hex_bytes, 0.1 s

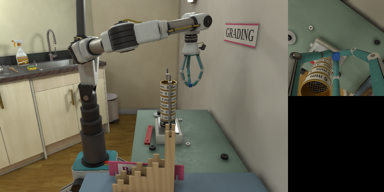R 225 291 1017, 4 100 1, 2 1 -100, 18, tips 0 -16 199, 14 8 199, -12 7 198. Base. Camera 569, -1 33 95, 100 2 0

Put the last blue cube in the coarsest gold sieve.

77081C7887E17C98D3FC1800800800800800800800800800800800800
